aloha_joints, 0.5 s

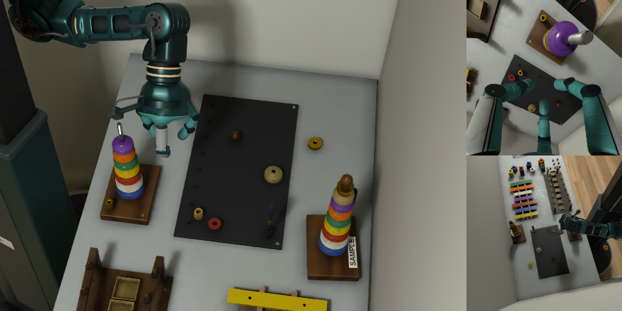R joints 82 -5 117 -39 -97 -116, 52 -286 175, 0 0 -100, 91 40 0, 39, tips 0 -28 152, 24 14 152, -24 14 152. Torso joints 830. Base. Camera -667 -820 1332, 52 28 -81, 49 -87 1
[1.428, -0.090, 2.041, -0.674, -1.696, -2.021, 0.27, 0.000, -0.028, 0.152, 0.024, 0.014, 0.152, -0.024, 0.014, 0.152, 0.830, 0.000, 0.000, 0.000]

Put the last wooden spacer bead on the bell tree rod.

[1.508, 0.064, 1.521, -0.654, -1.319, -1.907, 0.28, 0.000, -0.029, 0.152, 0.025, 0.014, 0.152, -0.025, 0.014, 0.152, 0.830, 0.000, 0.000, 0.001]
